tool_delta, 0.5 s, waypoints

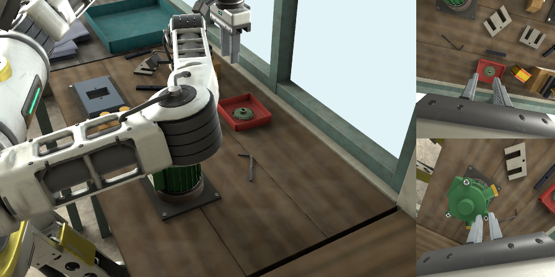R -45 521 727, 0 100 0, 28 0 96, 15. L 38 462 938, 0 100 0, -43 0 90, 34. Base. Camera 679, -2 60 80, 100 3 0

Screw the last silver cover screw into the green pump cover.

R500500501501501514485 L500500500
